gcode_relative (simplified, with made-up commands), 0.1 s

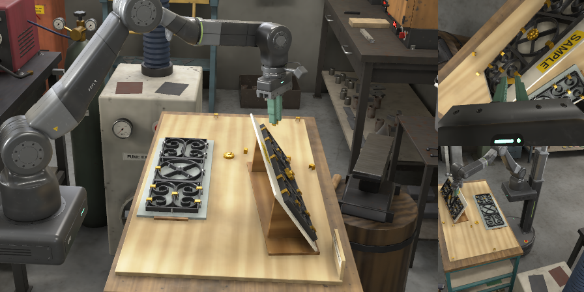R 687 237 220, 8 -5 -100, -56 -83 0, 15. Base. Camera 577 -1251 858, -3 90 -44, 100 4 3

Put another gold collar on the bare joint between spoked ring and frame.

G91 G1 X-14.7 Y0.9 Z6.4 A0.0 B-0.3 C-4.0 S6.2
